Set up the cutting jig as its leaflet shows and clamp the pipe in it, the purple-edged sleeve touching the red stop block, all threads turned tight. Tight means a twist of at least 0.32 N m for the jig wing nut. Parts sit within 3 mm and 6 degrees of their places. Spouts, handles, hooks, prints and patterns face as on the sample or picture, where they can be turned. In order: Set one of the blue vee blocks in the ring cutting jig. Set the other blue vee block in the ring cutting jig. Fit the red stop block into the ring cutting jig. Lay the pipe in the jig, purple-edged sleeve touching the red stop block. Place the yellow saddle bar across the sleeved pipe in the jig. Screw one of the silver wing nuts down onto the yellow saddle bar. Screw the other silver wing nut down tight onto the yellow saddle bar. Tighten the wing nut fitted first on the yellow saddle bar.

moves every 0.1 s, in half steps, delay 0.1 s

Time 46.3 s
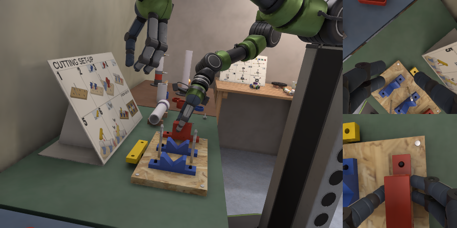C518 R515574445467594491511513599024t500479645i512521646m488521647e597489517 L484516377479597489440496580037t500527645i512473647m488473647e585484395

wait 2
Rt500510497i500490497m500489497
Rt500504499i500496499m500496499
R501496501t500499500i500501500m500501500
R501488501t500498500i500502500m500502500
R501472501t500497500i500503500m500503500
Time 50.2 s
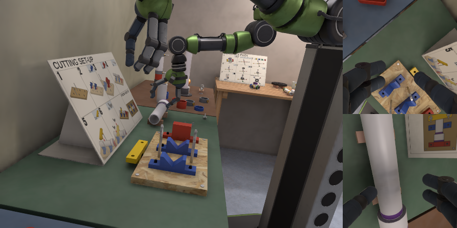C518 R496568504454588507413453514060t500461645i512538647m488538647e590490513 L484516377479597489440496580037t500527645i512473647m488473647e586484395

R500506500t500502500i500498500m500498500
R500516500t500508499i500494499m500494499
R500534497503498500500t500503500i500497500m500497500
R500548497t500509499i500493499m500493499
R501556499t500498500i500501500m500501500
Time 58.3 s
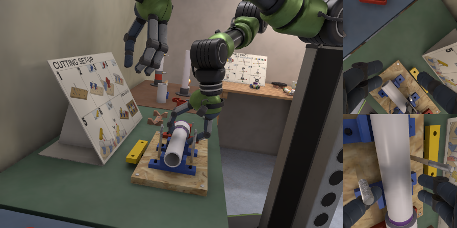C518 R515565414455588513412454513048t500467645i512532647m488532647e570481479 L484517378480597489438496579045t500532646i512469647m488469647e586484396

R536478608498500487500 L500584555507466490500
R542492628500500486500 L499598565507460490500
R545500639498500484500 L499608571507456487500
R547504640498500484500 L501612572507454487500
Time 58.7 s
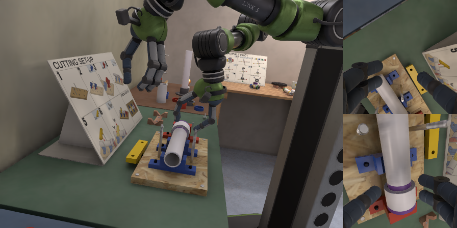C518 R520562427460591512410459513049t500466646i512533647m488532647e576486491 L483528385487599490427497568045t500532646i512469647m488469647e587485398

R547504643498502484500 L501614572508454488500
R547504640500502486500 L501614572508454488500
R547506640501502484500 L499614571508454488500
R547510640501500484500 L501612569508454488500
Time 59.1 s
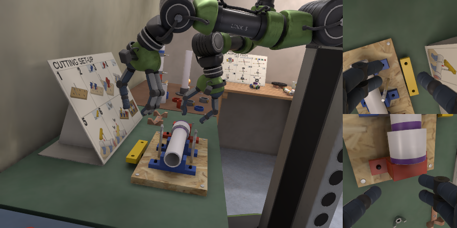C518 R527562449468594511407467514049t500466646i512533647m488533647e587489507 L483546396497600492412501548045t500532646i512469647m488469647e587485402

R547516640500500483500 L499604565508456488500
R548522639498500484500 L502592559507462490500
R546526637498502484500 L500570547505470494500
R548530636500502486500 L502550532504480496500
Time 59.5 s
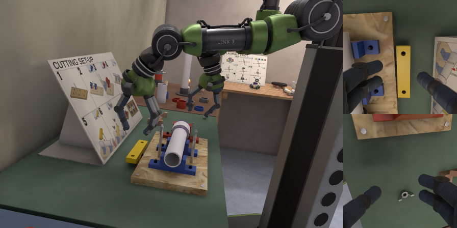C518 R534565474477597510404476514049t500466646i512533647m488533647e602489519 L483565407506600497403507523045t500532646i512469647m488469647e579482406

R548530636501500484500 L502528518
R548532636501500484500 L503512508501494499500
R546532634501500484500
R545532633500502486500
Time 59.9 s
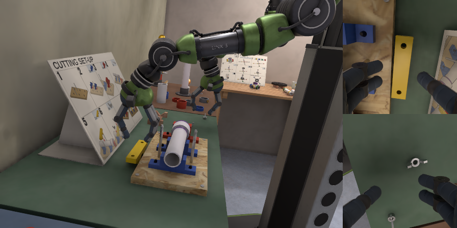C518 R540570493485598510402483514049t500466646i512533647m488533647e609488520 L483570410508600498402508517045t500532646i512469647m488469647e576481406

R545530625500502486500
R540528612501500487500
R531522587501500490500
R522514562501500493500
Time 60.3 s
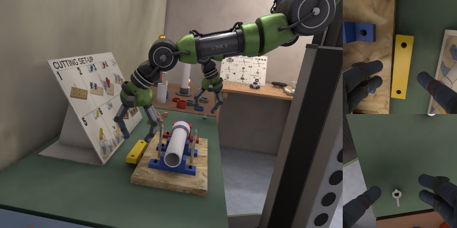C518 R548575515493599509401492515049t500466646i512533647m488533647e615487513 L483570411508600499402508516045t500532646i512469647m488469647e576480406

R512508536
hold
hold
hold
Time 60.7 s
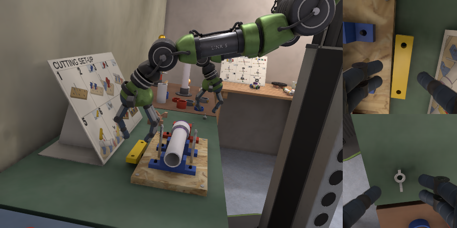C518 R550577521496600509401494515049t500466646i512533647m488533647e614487511 L483570411508600499402508516045t500532646i512469647m488469647e576480406

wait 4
R501500499
hold
hold
L503506500t500497499i500502499m500502499
L503516500t500492498i500506499m500506499
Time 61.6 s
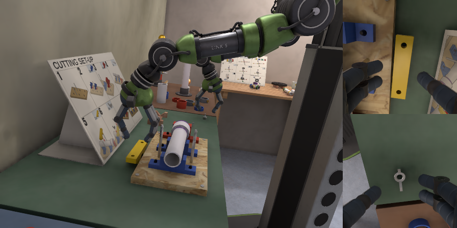C518 R550577521496599509401494515049t500466646i512533647m488533647e614487511 L483570411508600499402508516045t500532646i512469647m488470647e576481406

L501532501t500497499i500502499m500503499
L500546500t500492498i500506499m500507499
L500552500t500502501i500499501m500499501
L501548499m500498501
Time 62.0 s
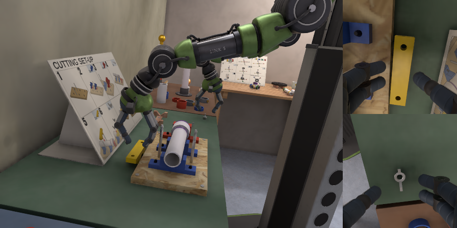C518 R550577521496599509401494515049t500466646i512533647m488533647e614487511 L483575411508600499402508516033t500525644i512474646m488475646e574479407

L503536500
L503524500
R503500500 L503512500
Lt500501500
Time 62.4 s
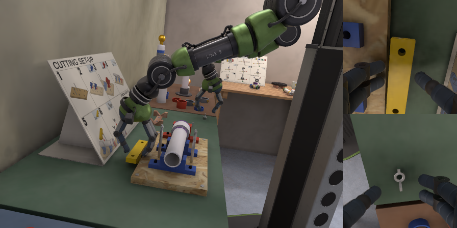C518 R550577521496599509401494515049t500466646i512533647m488533647e614487511 L483581411508600499402508516039t500528645i512472647m488473647e568476407

hold
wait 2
Lt500495500i500505500m500505500
L503498500500502500500
Lt500495500i500505500m500505500
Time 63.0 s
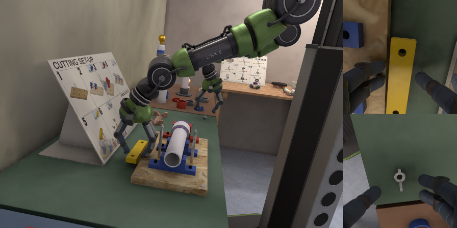C518 R550577521496599509401494515049t500466646i512533647m488533647e614487511 L483582411508600499402508516038t500528645i512473647m488473647e567476407

Lt500495500i500506500m500505500
L500500500t500495500i500505500m500505500
Lt500495500i500506500m500505500
Lt500499500i500502500m500501500
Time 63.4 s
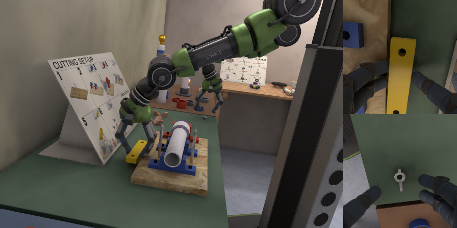C518 R550577521496599509401494515049t500466646i512533647m488533647e614487511 L483582411508600499402508517027t500522646i512478647m488478647e567476407

L503500500t500494498i500506498m500506498
L503494500501498501500t500488495i500511496m500510496
L503484500t500484493i500514495m500513495
L501468499
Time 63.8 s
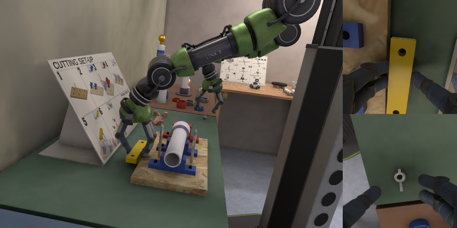C518 R550577521496599509401494515049t500466646i512533647m488533647e614487511 L483582411508600499402508517025t500521645i512479647m488479647e567476407

L503458500500500500500m500513496
L503464500t500485495
L503476500
hold
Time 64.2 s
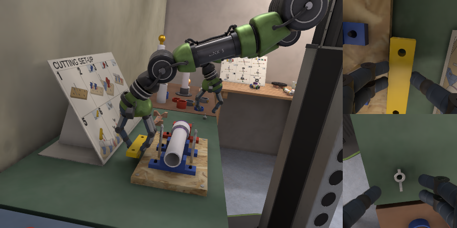C518 R550577521496599509401494515049t500466646i512533647m488533647e614487511 L483577411508600499402508516024t500520644i512480647m488480646e572478406

hold
hold
hold
L503494500500504500500
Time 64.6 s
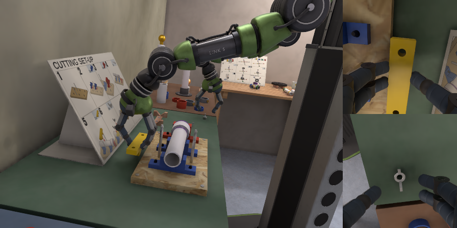C518 R550577521496599509401494515049t500466646i512533647m488533647e614487511 L483575410508600499402508516024t500520645i512480647m488480646e573479406

L506488500500510500500
L507476501500520500500
L508464500500530500500
L510452498500540500500
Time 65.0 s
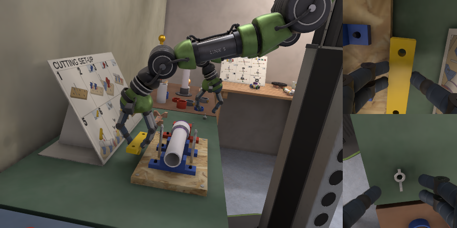C518 R550577521496599509401494515049t500466646i512533647m488533647e614487511 L483574411508600499403508521024t500520645i512480647m488480646e574479406

L513444498500546500500
L516440498500550500500
L516438498500552500500
L516436498500554500500
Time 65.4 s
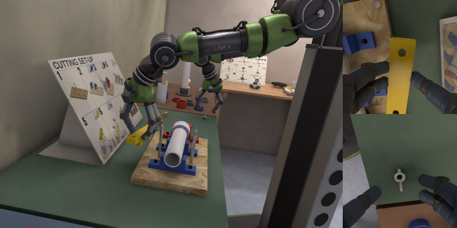C518 R550577521496599509401494515049t500466646i512533647m488533647e614487511 L485566410507600497410508542024t500520645i512480647m488480646e579482405

L514436500500554500500
L514436500501554499500
L516438498501554499500
L516440498501554499500
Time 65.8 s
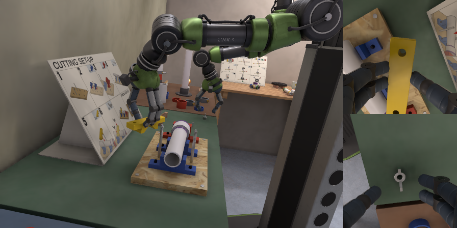C518 R550577521496599509401494515049t500466646i512533647m488533647e614487511 L487555410506600494428508569024t500520645i512480647m488480646e582483404

L518444498500554500500
L524454498500554500500
L532470498500554500500
L541488495501554499500
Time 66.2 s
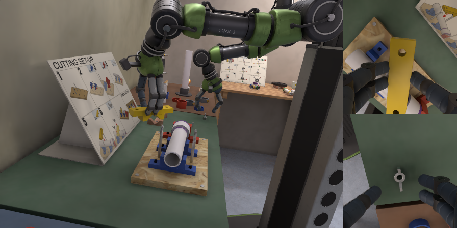C518 R550577521496599509401494515049t500466646i512533647m488533647e614487511 L489548410504600493448508585024t500520645i512480647m488480646e583483403

L549502494501554499500
L556512493501552499500
L558518494500552500500
L558522494500552500500
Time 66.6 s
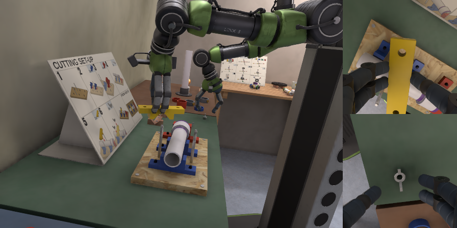C518 R550577521496599509401494515049t500466646i512533647m488533647e614487511 L496547409502600493475508597024t500520645i512480647m488480646e586484403

L556522493499552499500
L549524494499546499500
L541524495499538499500
L530524498500526500500
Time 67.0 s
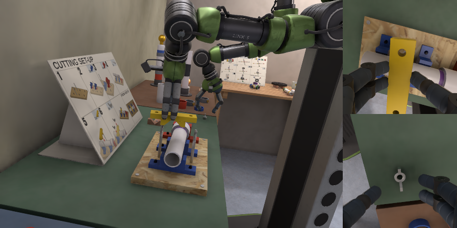C518 R550577521496599509401494515049t500466646i512533647m488533647e614487511 L504551408499600492503508600024t500520645i512480647m488480646e590486403

L518518498501516499500
L511512500
hold
hold
